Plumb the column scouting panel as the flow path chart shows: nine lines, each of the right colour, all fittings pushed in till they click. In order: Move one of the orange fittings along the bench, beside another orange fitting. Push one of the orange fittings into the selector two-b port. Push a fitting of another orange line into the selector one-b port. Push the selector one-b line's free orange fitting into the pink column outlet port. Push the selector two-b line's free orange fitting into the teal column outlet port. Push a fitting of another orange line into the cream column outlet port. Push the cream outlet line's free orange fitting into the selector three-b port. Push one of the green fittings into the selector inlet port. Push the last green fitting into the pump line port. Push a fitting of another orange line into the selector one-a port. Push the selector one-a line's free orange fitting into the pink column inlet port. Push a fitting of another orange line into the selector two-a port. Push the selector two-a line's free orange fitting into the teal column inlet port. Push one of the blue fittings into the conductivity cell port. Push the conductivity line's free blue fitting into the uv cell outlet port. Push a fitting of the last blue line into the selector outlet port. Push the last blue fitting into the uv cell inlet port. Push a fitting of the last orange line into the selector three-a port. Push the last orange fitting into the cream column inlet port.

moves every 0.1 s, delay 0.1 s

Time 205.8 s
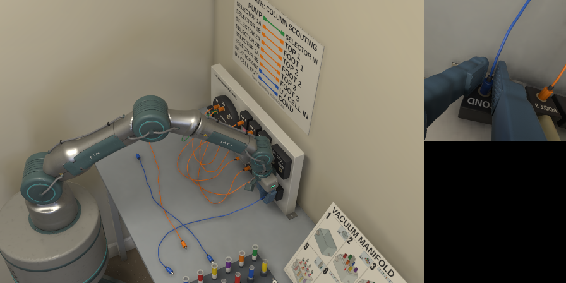C543 R555844544514599508451500587012e462737528

R498498500500500500500
hold
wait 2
R498498500500500500510
R498498500500500500507
hold
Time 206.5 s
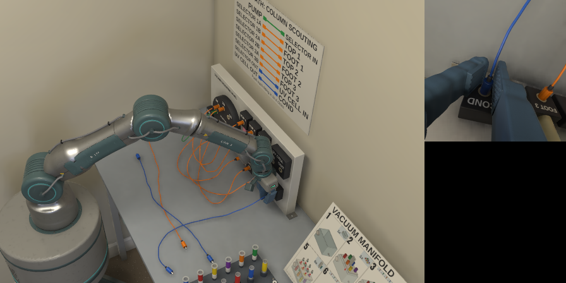C543 R554844544514599508450500587015e461736528

hold
hold
R496495498500500498500
R491491496
R481485491
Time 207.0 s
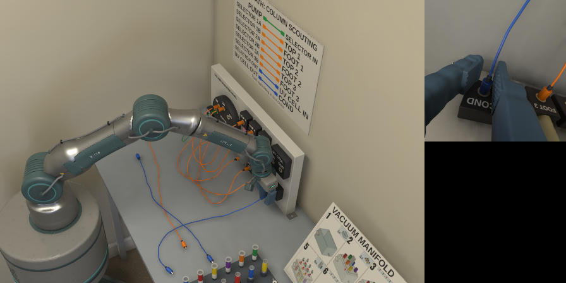C543 R554843543515598508450500587019e460733528

R472481486500501500511
R465481483502505500500
R461484481503510500500
R459487479504514501500
R458489478505517501500
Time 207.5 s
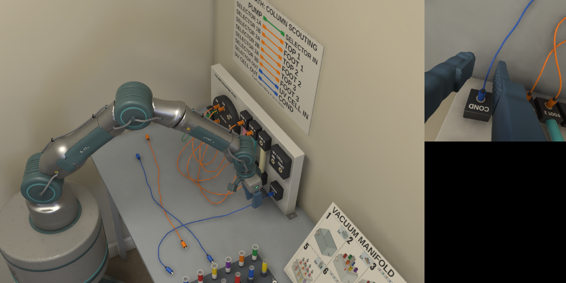C543 R539836536517598510457499590030e449720524

R458491476505518501500
R459493475505518502500
R461496473505519502500
R462499471505519502500
R463502470505518502500
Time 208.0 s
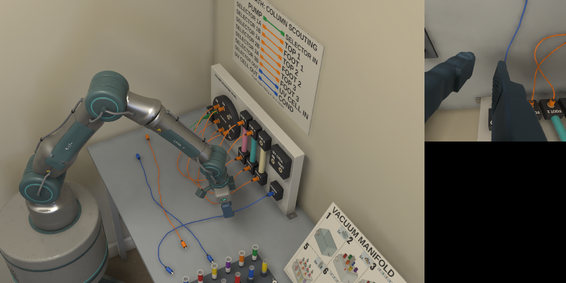C543 R518832523519597513489489599030e435706516

R464504470506518502500
R464507470506518502500
R463508470505518502500
R463509471505518502500
R464510472506517502500
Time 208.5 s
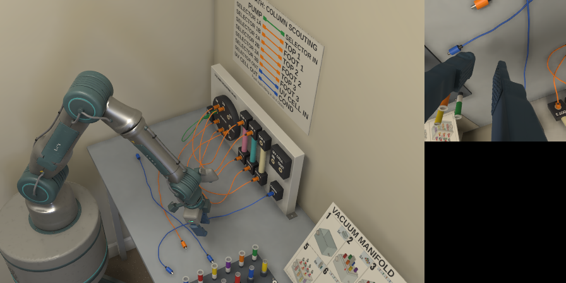C543 R497836505522596517526477594030e424700506

R464512472506517502500
R464513471505518502500
R464514472505518503500
R465515473506517503500
R469517477506516503500
